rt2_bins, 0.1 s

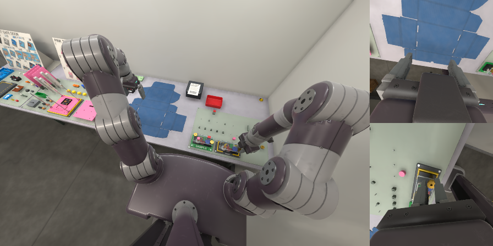R 293 -237 74, -1 1 -100, -89 -45 1, 20. L 417 417 212, 0 0 -100, 0 -100 0, 94. Base. Camera 6 17 751, 48 12 -87, 24 -97 0

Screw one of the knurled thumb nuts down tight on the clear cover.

0 128 128 128 128 128 87 228 128 128 128 128 128 128 0 128 128 128
